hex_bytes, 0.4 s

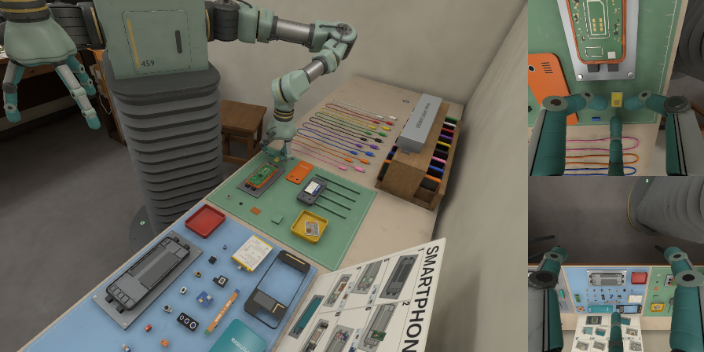R -352 270 485, 0 100 0, 89 0 45, 142, tips 0 -82 147, 71 41 147, -71 41 147. L 86 571 771, 0 100 0, -99 0 10, 26, tips 0 21 132, 18 -10 132, -18 -10 132. Base. Camera 584, 4 65 76, 100 -6 0

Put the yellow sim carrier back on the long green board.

8008008008008008000008008008008008008008008008008098098647FB7FA826D0B800800800800800800800800800800800800
